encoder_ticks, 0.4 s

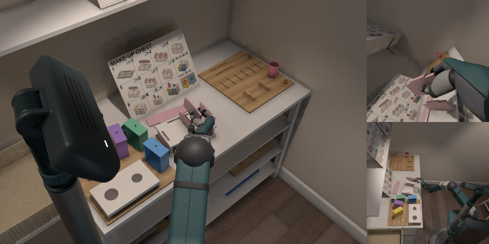R joints -54 56 93 -52 90, 475 627 998, -2 100 -10, 100 1 -7, 3, tips 15 37 124, 21 55 125, 5 55 125. Torso joints 653. Base. Camera -52 -206 1980, 34 60 -73, 87 -50 0
1434,2684,3105,1455,3069,3,15,37,124,21,55,125,5,55,125,653,0,0,2048

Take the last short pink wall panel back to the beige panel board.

1434,2685,3104,1455,3069,0,15,51,119,21,47,122,4,49,122,653,113,8,2141
